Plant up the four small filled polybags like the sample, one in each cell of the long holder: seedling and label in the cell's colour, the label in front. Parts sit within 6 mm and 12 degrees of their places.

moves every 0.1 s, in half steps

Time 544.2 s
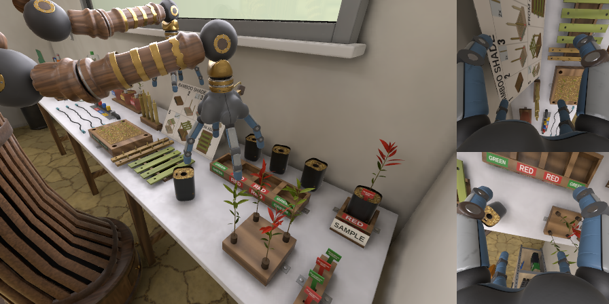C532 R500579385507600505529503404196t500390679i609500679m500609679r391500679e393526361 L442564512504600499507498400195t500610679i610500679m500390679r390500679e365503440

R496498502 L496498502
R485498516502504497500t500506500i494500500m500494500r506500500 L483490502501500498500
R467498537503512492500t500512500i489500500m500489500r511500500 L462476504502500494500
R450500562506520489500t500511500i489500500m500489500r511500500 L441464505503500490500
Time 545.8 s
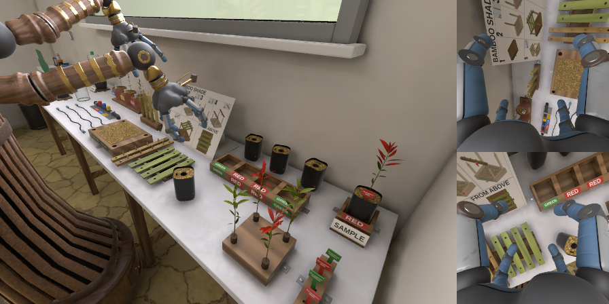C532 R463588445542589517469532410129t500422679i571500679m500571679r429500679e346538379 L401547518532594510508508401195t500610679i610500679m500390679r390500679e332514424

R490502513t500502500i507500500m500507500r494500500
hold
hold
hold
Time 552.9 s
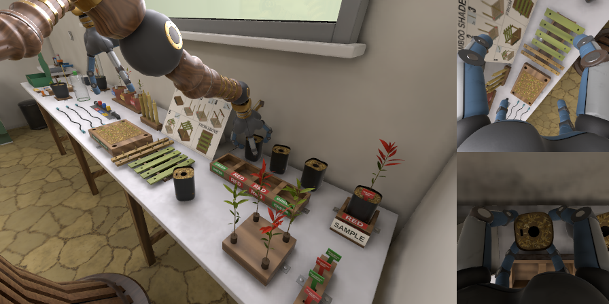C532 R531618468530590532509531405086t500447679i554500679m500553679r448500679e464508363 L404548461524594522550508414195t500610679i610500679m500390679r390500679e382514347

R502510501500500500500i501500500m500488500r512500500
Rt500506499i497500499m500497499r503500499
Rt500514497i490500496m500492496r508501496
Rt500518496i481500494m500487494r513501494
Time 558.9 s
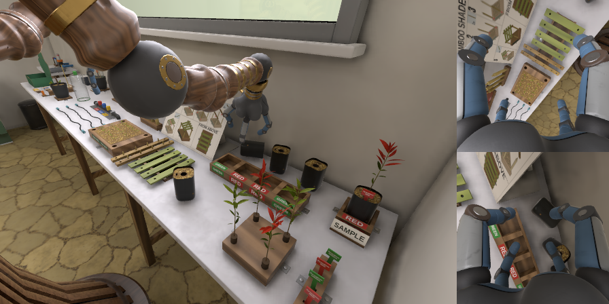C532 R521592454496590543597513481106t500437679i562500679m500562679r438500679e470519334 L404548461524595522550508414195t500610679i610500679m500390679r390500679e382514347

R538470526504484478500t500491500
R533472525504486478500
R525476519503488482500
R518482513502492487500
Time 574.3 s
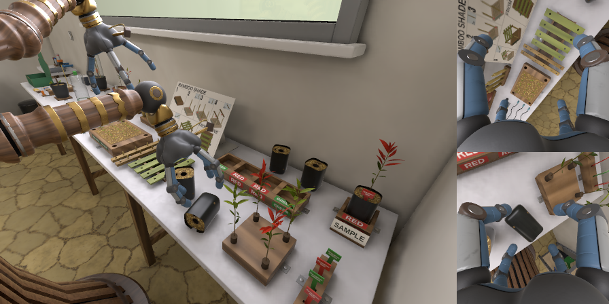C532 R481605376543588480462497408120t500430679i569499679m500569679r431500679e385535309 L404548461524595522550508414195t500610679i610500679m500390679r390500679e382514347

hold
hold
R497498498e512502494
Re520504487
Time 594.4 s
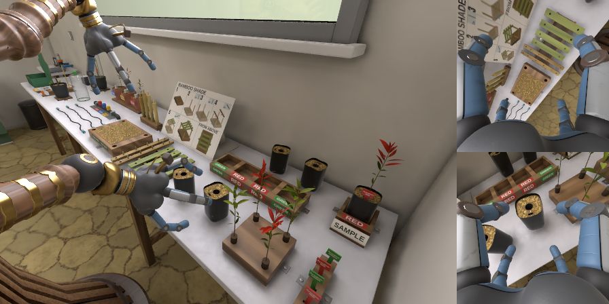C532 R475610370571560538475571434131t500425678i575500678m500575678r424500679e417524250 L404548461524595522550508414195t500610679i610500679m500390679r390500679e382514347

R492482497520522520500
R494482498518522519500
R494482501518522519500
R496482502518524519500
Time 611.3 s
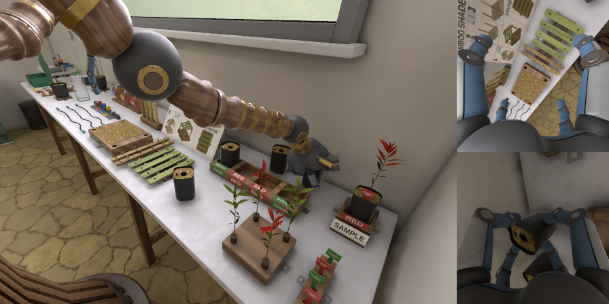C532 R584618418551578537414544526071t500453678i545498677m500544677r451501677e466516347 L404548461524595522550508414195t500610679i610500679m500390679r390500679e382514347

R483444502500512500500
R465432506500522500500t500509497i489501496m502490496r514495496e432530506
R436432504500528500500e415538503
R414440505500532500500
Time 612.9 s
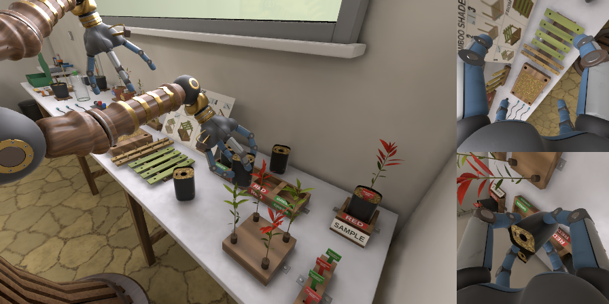C532 R510599395558579482469542585070t500454678i544498677m499544677r451500677e419538318 L404548461524595522550508414195t500610679i610500679m500390679r390500679e382514347

R416508439498534503500i489504497m503490497
R422516443498532503500
R444528458499526502500
R465538473499520502500
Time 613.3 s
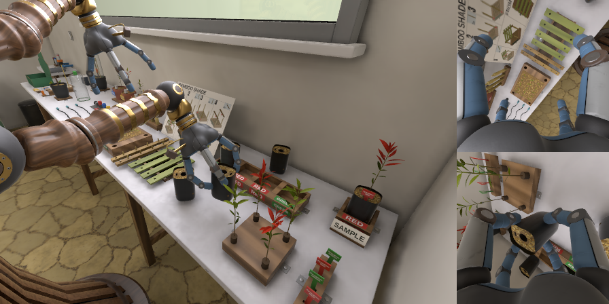C532 R496604384553580470487542590070t500454678i544499677m499544677r451500677e417539310 L404548461524595522550508414195t500610679i610500679m500390679r390500679e382514347

R481534488499512502500
R492524497
R497512500
R497504500
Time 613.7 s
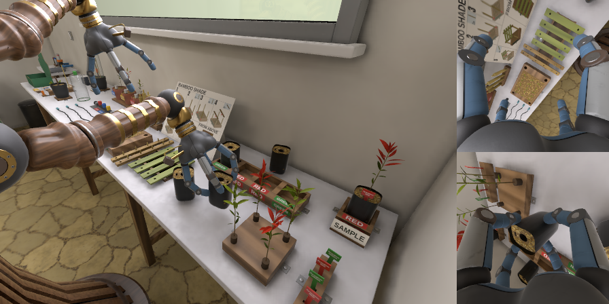C532 R495609383551580468490542590070t500454678i544499677m499544677r451500677e417539311 L404548462524595522550508414195t500610679i610500679m500390679r390500679e382514347

hold
hold
hold
hold
R498502499497498498500
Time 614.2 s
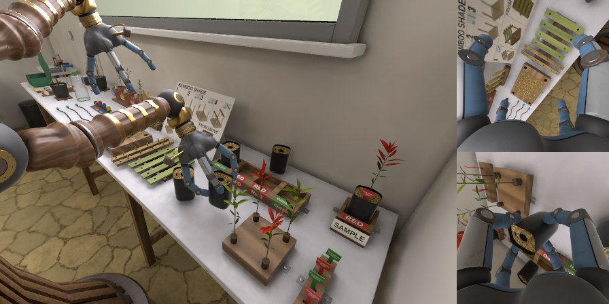C532 R495609383551580468490542590070t500454678i544499677m499544677r451500677e417539311 L404548461524595522550508414195t500610679i610500679m500390679r390500679e382514347

R498506499492496497500m504490496
R498510499
R497512498
R497520498
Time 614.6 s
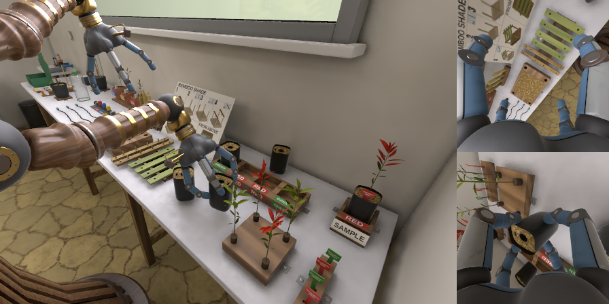C532 R495611383553578466489546588070t500454678i544499677m500544677r452500677e417539312 L404548461524595522550508414195t500610679i610500679m500390679r390500679e382514347

R497526500
R497526500
R497522500
R497518500
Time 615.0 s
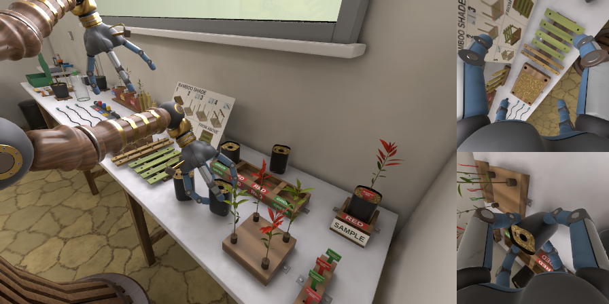C532 R495617383552578466489546588070t500454678i544499677m500544677r452500677e417538313 L404548461524595522550508414195t500610679i610500679m500390679r390500679e382514347

R497514500
R498508499
R497504498
hold
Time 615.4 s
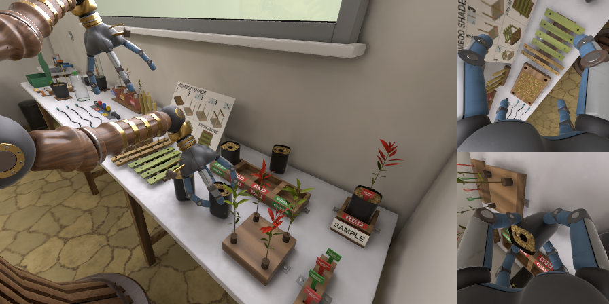C532 R495620383552578466489546588070t500454678i544499677m500544677r452500677e417538314 L404548461524595522550508414195t500610679i610500679m500390679r390500679e382514347

R497498500
hold
Ri489505496m505491497r515494496
R498498499t500506498i492503497m504493498r511496497
Rt500502499i497501499m501498499r504498499
Rt500499500i501500500m500501500r499500500
Rt500499500i501500500m500501500r499500500
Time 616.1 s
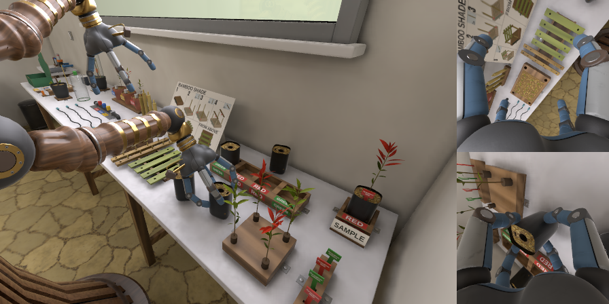C532 R495620383552578466489545588073t500452678i546498677m499545677r450500678e417538314 L404548461524595522550508414195t500610679i610500679m500390679r390500679e382514347

Rt500498500i502501500m500501500r499499500
Rt500498500i502501500m501502500r499499500
Rt500495500i507501500m501507500r495499500
Rt500487500i515502501m501516501r487499501
Rt500485500i515502501m501515501r484499501
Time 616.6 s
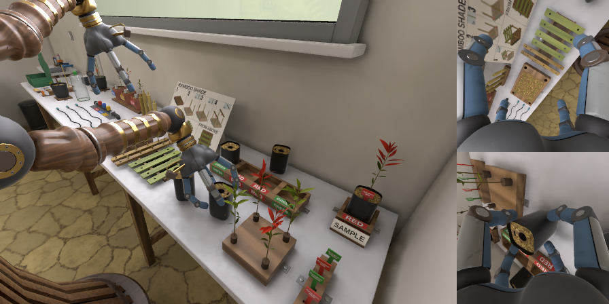C532 R495620383552578466489545588095t500442678i557499678m500556678r441500678e417538314 L404548461524595522550508414195t500610679i610500679m500390679r390500679e382514347

Rt500490500i510501501r491500501
Rt500498500r499500500
hold
Rr503500500
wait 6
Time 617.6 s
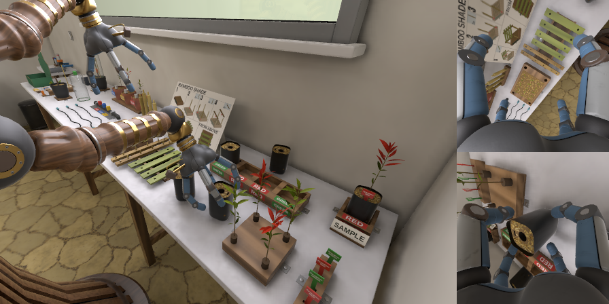C532 R495620383552578466489545588107t500436678i563500678m500563678r437500679e417538314 L404548461524595522550508414195t500610679i610500679m500390679r390500679e382514347

R488484503t500494500i506500500m500507500r493500500
R476466512t500489500i512500500m500512500r488500500
R467452520t500489500i512500500m500512500r488500500
R460444523
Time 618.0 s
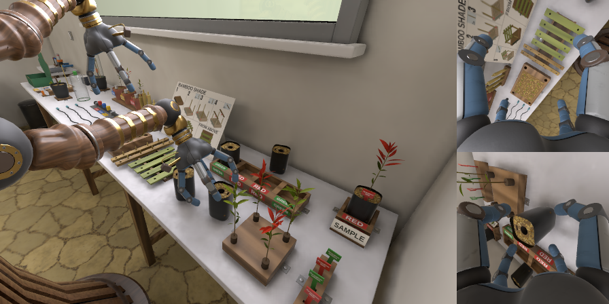C532 R491614385553578467489545589126t500427678i572500679m500572679r428500679e417539313 L404548461524595522550508414195t500610679i610500679m500390679r390500679e382514347

R461442515501502498500
R465444506503504500500
R476458495512512501500
R490474487520522503500
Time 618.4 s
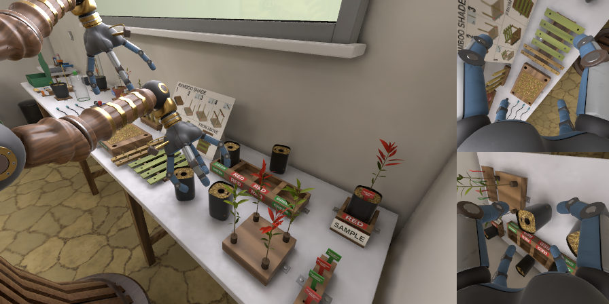C532 R484602387551580468493541591131t500425678i576500679m500575678r425500679e416539310 L404548461524595522550508414195t500610679i610500679m500390679r390500679e382514347

R496482482525526504500
R499482482524528505500
R501484478524528505500
R502484481524528505500
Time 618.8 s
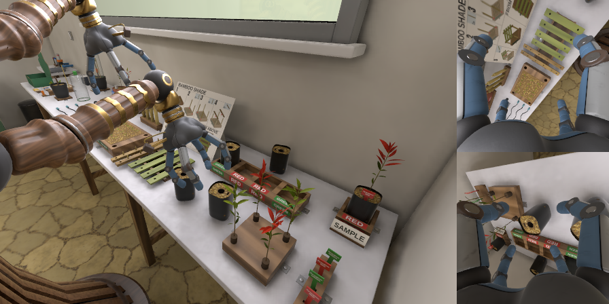C532 R483599383542587474511523597131t500425678i576500679m500575678r425500679e416539304 L404548461524595522550508414195t500610679i610500679m500390679r390500679e382514347

R505486481522528507500
R506486482521528509500e508500483
R511486483520528507500
R512486484518528509500
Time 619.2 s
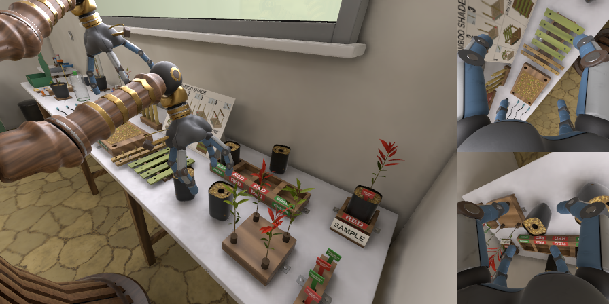C532 R485596380532593481531509595131t500425678i576500679m500575678r425500679e417539300 L404548461524595522550508414195t500610679i610500679m500390679r390500679e382514347

R517488485518530509500
R517490491518530509500
R518490493517530511500
R520490497514530511500
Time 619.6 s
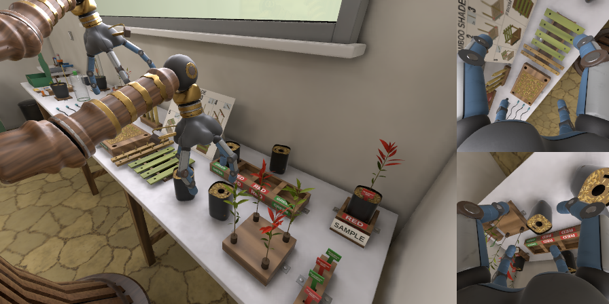C532 R489594378521597488552499586131t500425678i576500679m500575678r425500679e416539300 L404548461524595522550508414195t500610679i610500679m500390679r390500679e382514347

R522492501514530511500
R520494503513530512500
R519494505513532512500
R518494509512532511500
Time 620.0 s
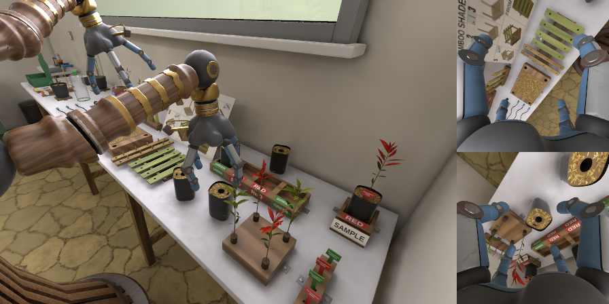C532 R493593379510599494571497570131t500425678i576500679m500575678r425500679e418539305 L404548461524595522550508414195t500610679i610500679m500390679r390500679e382514347

R517496511510528513500
R513502510509526512500
R507510508507518508500
R503514502502510504500
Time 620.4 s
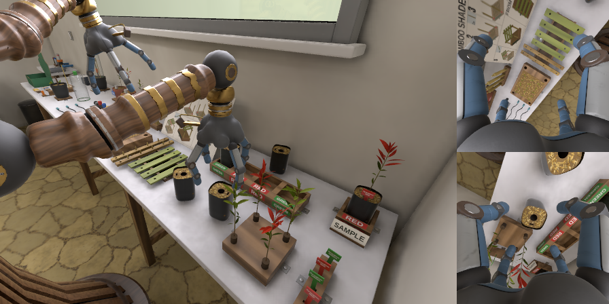C532 R497594381501600500583499556131t500425678i576500679m500575678r425500679e420539311 L404548461524595522550508414195t500610679i610500679m500390679r390500679e382514347

R499510502502504501500
R497502500
R496498499500500500500
hold
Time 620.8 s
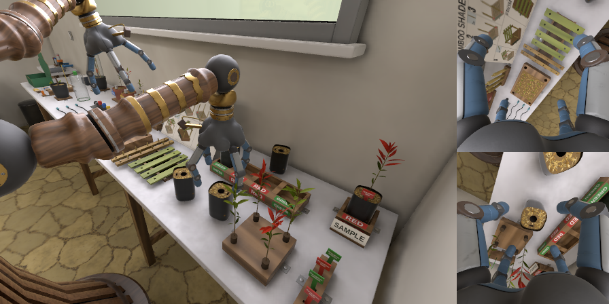C532 R497596381500600500584500554131t500425678i576500679m500575678r425500679e420539311 L404548461524595522550508414195t500610679i610500679m500390679r390500679e382514347

R497502500t500504500i497500500m500497500r503500500
R497524500t500509500i491500500m500491500r508500500
R499548502t500513500i488500500m500487500r512500500
R497564500t500512500i488500500m500488500r512500500
